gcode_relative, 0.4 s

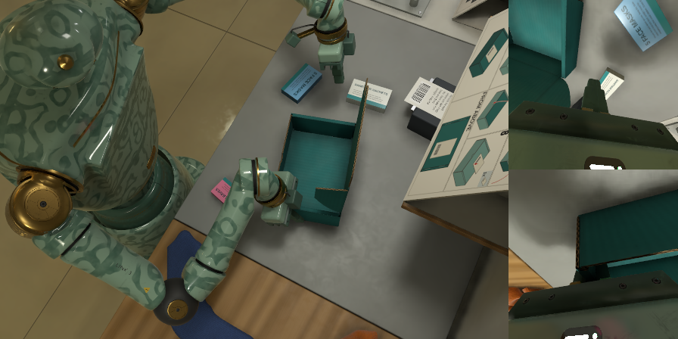R 545 -72 23, 42 -1 -91, 0 100 -1, 9. L 579 239 129, 21 -22 -95, -1 97 -23, 0. Base. Camera 636 -414 1161, -18 35 -92, 97 23 -10

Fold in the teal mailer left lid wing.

T1 G91 G1 X0.0 Y0.0 Z0.0 A0.0 B0.0 C0.0 S0.0
T2 G91 G1 X68.4 Y-1.6 Z10.1 A-2.9 B9.9 C-2.7 S0.0
